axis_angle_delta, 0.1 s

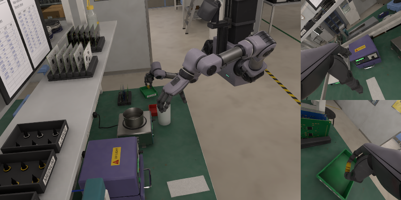R 462 -500 72, 6 7 -100, 26 -96 -5, 17, tips 15 24 124, 22 66 126, 5 45 63, -12 43 56, -28 40 51. L 593 425 482, 0 0 -100, -100 0 0, 96, tips 15 12 123, 26 -105 124, 5 -106 125, -16 -106 122, -40 -102 103. Base. Camera 902 1286 1083, -20 -82 -53, -95 29 -9

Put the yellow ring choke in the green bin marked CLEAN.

right position: 0.3 -0.5 -1.7; rotation: -0.27 0.96 0.10 5.0; gripper: 0.2; thumb: 0.2 1.3 -0.3; index: -0.1 -1.2 -0.3; ring: 0.0 0.0 0.0; little: 0.0 0.0 0.0
left position: 0.0 0.0 0.0; thumb: 0.0 0.0 0.0
base: 0.0 0.0 0.0
